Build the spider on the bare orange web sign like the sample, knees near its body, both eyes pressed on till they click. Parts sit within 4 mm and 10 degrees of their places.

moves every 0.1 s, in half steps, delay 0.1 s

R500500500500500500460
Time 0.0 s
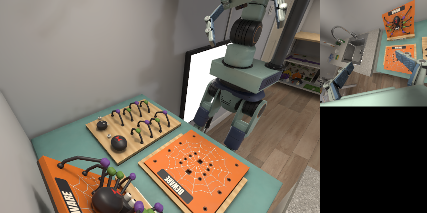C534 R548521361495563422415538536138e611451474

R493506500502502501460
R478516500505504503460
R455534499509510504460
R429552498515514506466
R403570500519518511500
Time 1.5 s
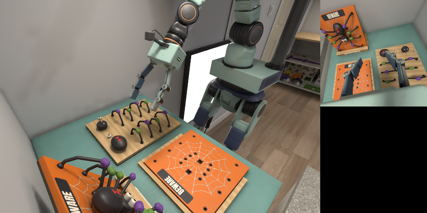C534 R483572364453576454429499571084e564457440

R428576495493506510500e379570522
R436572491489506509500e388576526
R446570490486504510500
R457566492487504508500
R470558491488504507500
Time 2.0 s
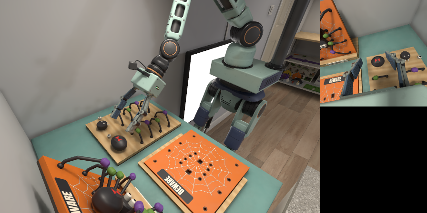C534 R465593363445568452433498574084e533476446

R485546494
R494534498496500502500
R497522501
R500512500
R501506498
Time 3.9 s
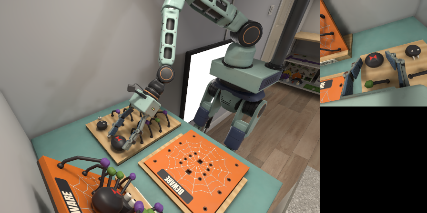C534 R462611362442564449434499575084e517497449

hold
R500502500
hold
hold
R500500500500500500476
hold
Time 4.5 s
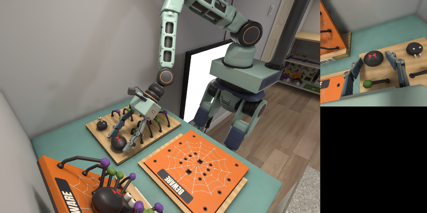C534 R462613363442564449434500575084e516499449

hold
hold
hold
hold
R500498500500500500493
R500488500500500500504
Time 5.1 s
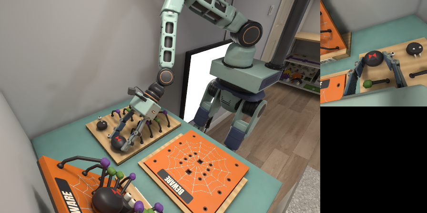C534 R462613363442564449434500575066e516499449

R501474498
R506456499500504500500
R513442495500510500500
R530446484500522500500e551440445
R547462474500536500500
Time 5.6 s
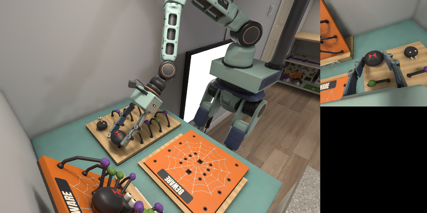C534 R463605362441564451436500577066e520491448

R566480463500552500500
R583494460503566499500
R598502455503574499500
R605504453503578499500
R606504454502580501500
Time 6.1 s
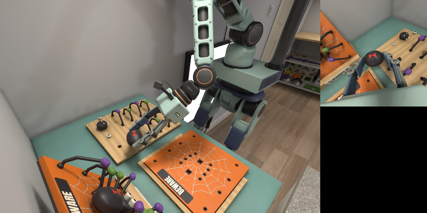C534 R481599352425564484480501598066e535487419

R606504454503578499500
R604504454503572499500
R600504456500570500500e558604404
R586508462499562502500
R574516466502554501500
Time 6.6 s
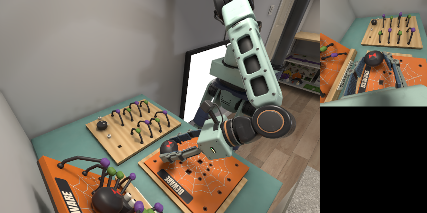C534 R509599339433564537549500587066e550510388

R554528474502538501500
R536540483499526502500
R514534493
R502524497499504502500
R498512499
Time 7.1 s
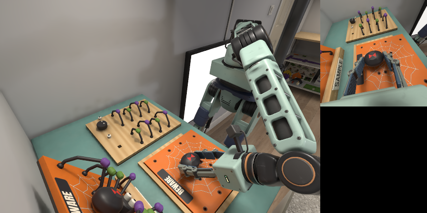C534 R522607333449564557575500567066e563533376

hold
hold
hold
hold
hold
hold
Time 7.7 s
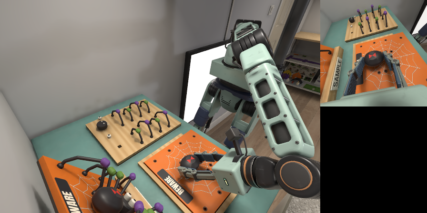C534 R522609333449564557575500566066e564535375

R499502497
R499504494
R499506494500498500500
R501508498
hold
hold
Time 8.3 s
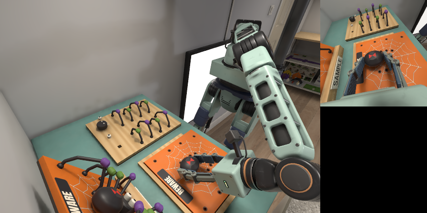C534 R522610332449564557574500567066e565537375

hold
hold
R497500501500502500500
R497502501
R500506500
R502510501
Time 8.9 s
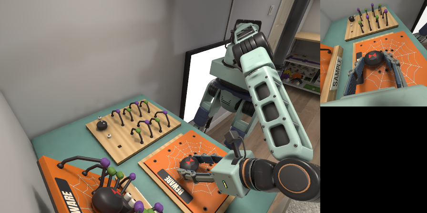C534 R522610332449564557575500566066e565537375

R500512500
R498512499
R500512500
hold
hold
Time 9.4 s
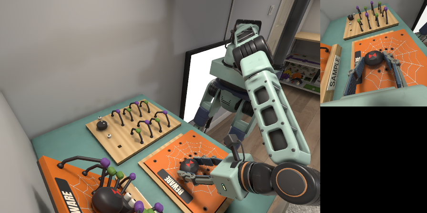C534 R522613332449564557575500566066e565540375

R498502499500500500514
hold
hold
hold
hold
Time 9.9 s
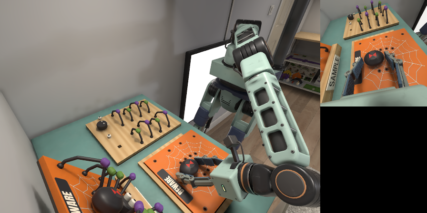C534 R522614332449564557575500566080e566540375

R500490500
R499476502
R489454509500494500500
R474436516500488500500
R450436531500478500500
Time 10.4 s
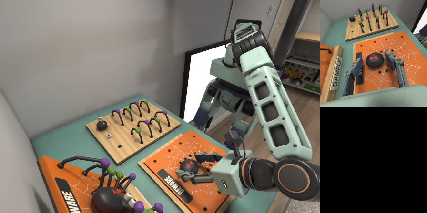C534 R521610332449564557574500567080e563534376

R429450544501470498500
R412472559501462498500
R400490565500456500500
R396498572500452500500
R396500572501452498500e443424599
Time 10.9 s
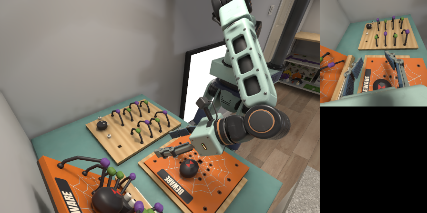C534 R501597346432563538549501587080e546505393

R398500569501452498500e449436601
R395502569501452498500
R398502569498454499500
R398500569498452499500
R395500569500452500500
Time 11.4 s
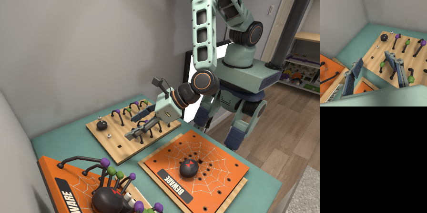C534 R472597365423564504506500600080e534488420

R396500567500452500500
R406504560498454499500e465500609
R418506553498460499500e464514603
R436518541500470500500e463528583
R452530528500480500500
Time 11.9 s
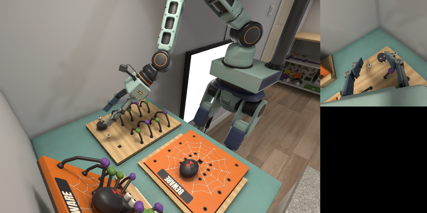C534 R447598383429564472464500593080e525484448

R475530512499488502500
R491524503
R498512499
hold
hold
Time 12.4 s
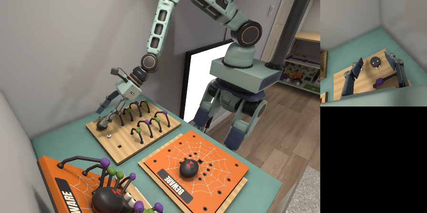C534 R440605387432564465454500589080e519492457

R500500500
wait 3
R500504500500502500476
R500510500
R500520500
R500526500
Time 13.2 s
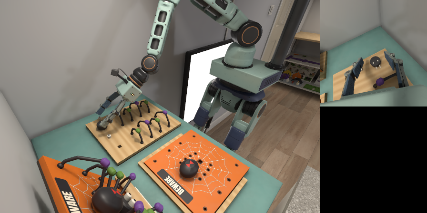C534 R440606387431564466455500589073e519493457

R500530500
R500528500
R500522500
R500514500
hold
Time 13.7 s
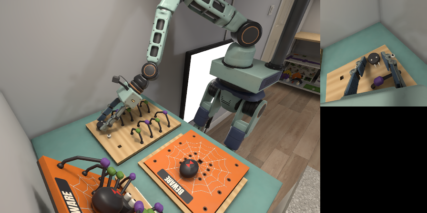C534 R440613387431564466455500589056e515499457

R500502500
hold
hold
R500500500500500500478
hold
hold
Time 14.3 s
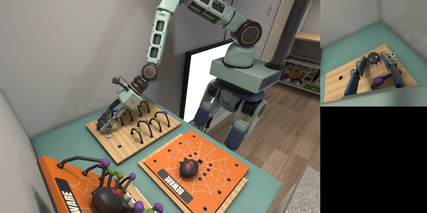C534 R440614387431564466455500589054e515499457

hold
hold
hold
R500494500500500500493
R500482500
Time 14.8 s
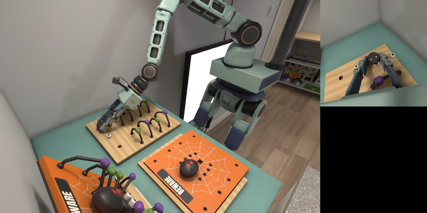C534 R440614387431564466455500589040e515499457

R507462497
R519438493
R537424484
R560422473
R582438464e559428463
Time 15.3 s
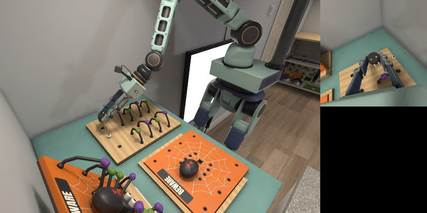C534 R444601386431564465455500589040e521488456

R601462458e552446458
R609484453
R614494449
R617500449
R617502449
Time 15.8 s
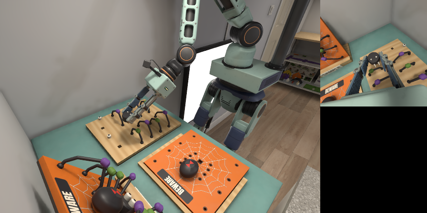C534 R474592372431564466455500589040e534475446

R617500449
R613500451
R616500450
R617502449
R613506451
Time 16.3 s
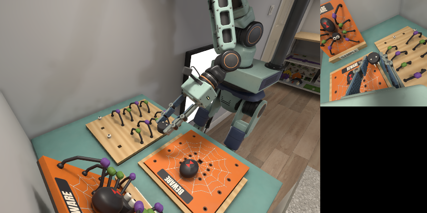C534 R505592358431564466455500590040e541474431

R610516451
R597532457
R580548465
R553558475
R529558489
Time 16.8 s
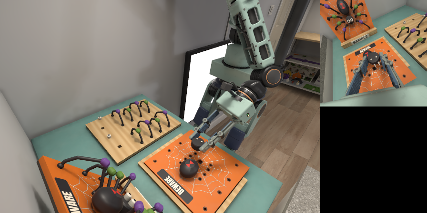C534 R531600346431564466455500590040e546482410

R514548493
R504532498
R500518500
hold
R500500500
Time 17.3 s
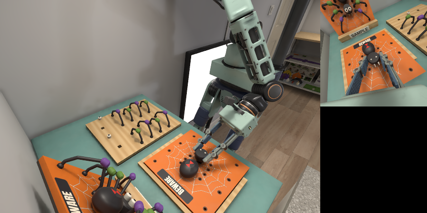C534 R534609345431564465455500589040e545492402

hold
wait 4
R500502500
R500504500
R501508498
R501510498
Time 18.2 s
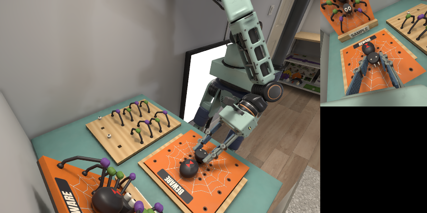C534 R534610345431564465455500589040e545493402

R502512501
R502512501
R500510500
R500510500
R500510500
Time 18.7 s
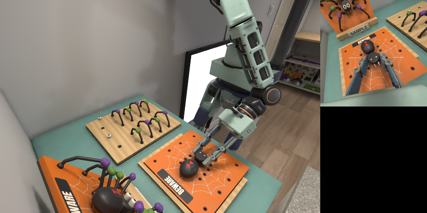C534 R534613345431564465455500589040e545495400

hold
R500502500
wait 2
R500502500500500500513
hold
R500500500
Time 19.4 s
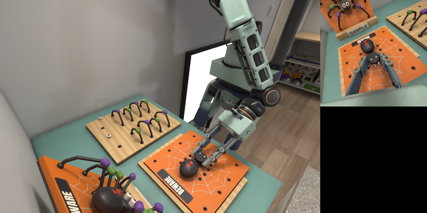C534 R534614345431564465455500589043e544496399

hold
R500496500
R500486500
R498474499500502500500
R494454501500504500500
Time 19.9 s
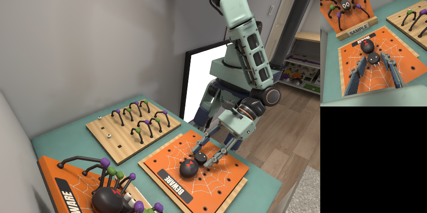C534 R534613345431564465455500589054e545495400

R487442505500510500500
R469448513500522500500e503470524
R448464516501536503500
R427482523499552504500
R412492527499562504500
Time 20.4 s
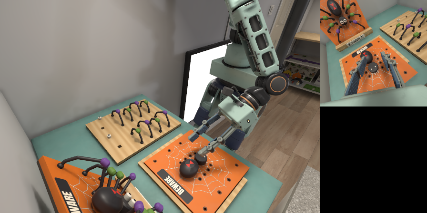C534 R528600347426563477470500596054e546487406

R403496533501568506500
R397496534501572506500
R400498534501572506500e472562481
R404498534501570506500
R407498534501566506500
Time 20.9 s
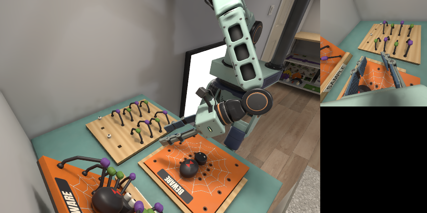C534 R504599355423561521527500596054e541498401

R420498525501558506500
R439502519502544504500
R458508512501528503500
R478512507501514503500
R492510502
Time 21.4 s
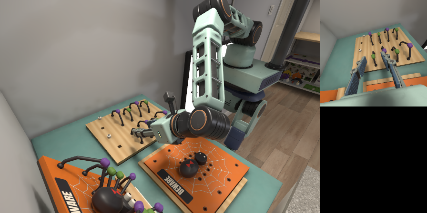C534 R483600363445558560573499568054e536516396

R498508499499500502500
hold
hold
hold
hold
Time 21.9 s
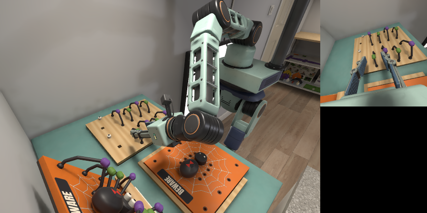C534 R482601364446557561575500566054e536518395

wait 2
R496502502500500500475
R491506506
R487510513
R484514516
R485514514500498500500
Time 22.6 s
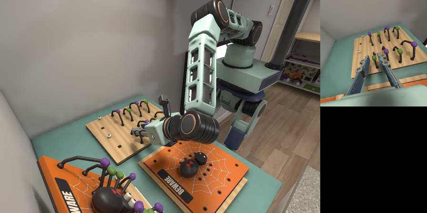C534 R480603365446557561575500566030e535518396

R490510510
hold
R499500502
hold
hold
R500500500500500500480
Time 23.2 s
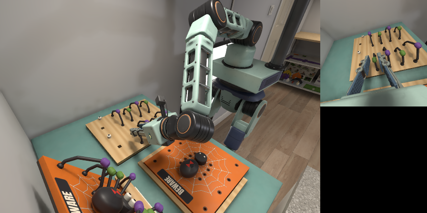C534 R478605368445557561574500567029e534518397

hold
hold
hold
hold
hold
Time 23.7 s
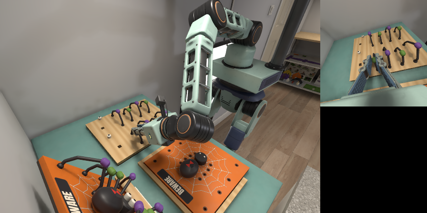C534 R478605368445557561574500567014e534518397

R500494500
R500484500500500500504
R503470499
R504458498
R514458493500498500500
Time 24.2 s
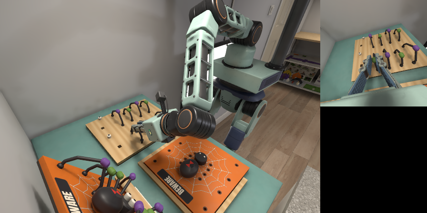C534 R478601368445557561574500567014e534516398

R531472487500496500500
R551486474502492501500
R572496464502486501500
R591500458500484500500e531486480
R602500453501482498500e534492475
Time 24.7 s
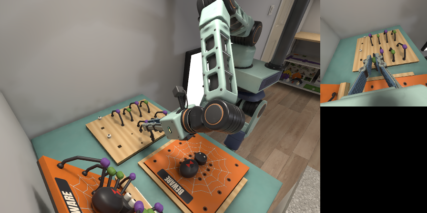C534 R492595361440557556568501573014e539509396

R596502454501484498500
R590504457500484500500
R571510466500488500500
R550520476501492498500
R529526486499496497500
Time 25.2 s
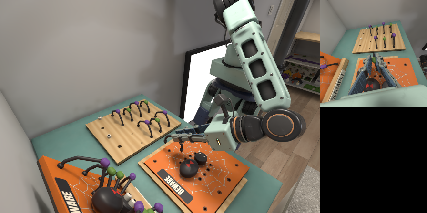C534 R515596350433557547557500582014e549508389

R513524495498498499500
R503514499
hold
hold
hold
hold
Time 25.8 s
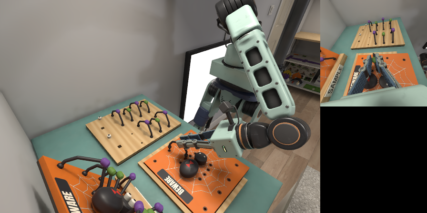C534 R517600348432558546556500583014e550511387

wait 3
R501502498
R499504497500498500500
R499508497
R498510499
R498512499
R500512500
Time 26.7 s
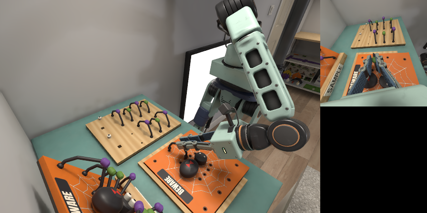C534 R517602348432557546556500583014e550512387

R500512500
R500510500
R500510500
hold
hold
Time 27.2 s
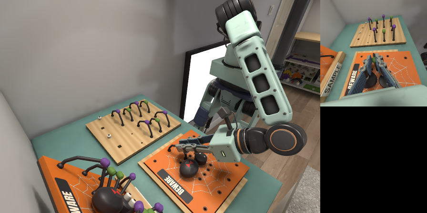C534 R517605348432557546556500583014e550514386

R500502500500500500510
R500502500500500500507
hold
hold
R500498500
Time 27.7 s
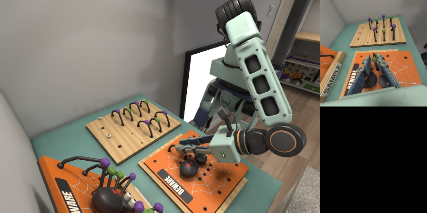C534 R517605348432557546556500583021e551514386

R500488500
R498478503
R493466510500502500500
R488462521498506499500
R478474540498510496500
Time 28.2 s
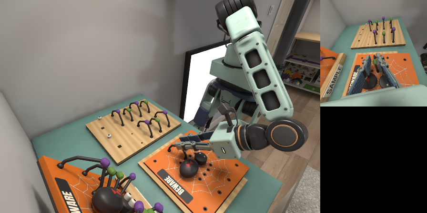C534 R516601349432557546556500583021e550511387

R467488560498514496500e460474541
R454498578496518495500e451474551
R449500589496520495500e449472557
R452498586496520495500
R459502574496518495500
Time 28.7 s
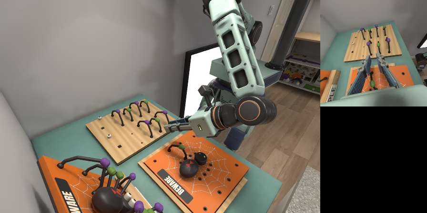C534 R507597366441561552567501575021e540502399

R469508554498514496500
R479514539499510497500
R490516518
R496512507500502500500
R499506502
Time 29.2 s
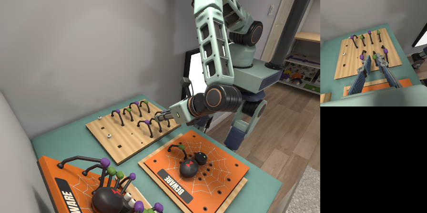C534 R500600380449564557574500567021e534499408

R500502500
hold
hold
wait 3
R498504503500500500508
R494508506
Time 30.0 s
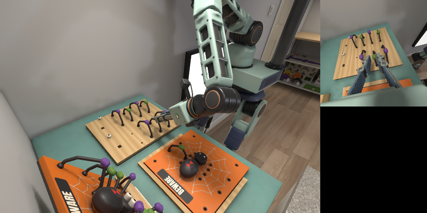C534 R499601380449564557575500566021e533500408

R489514512
R487518515
R487518515
R490512510
R495504504
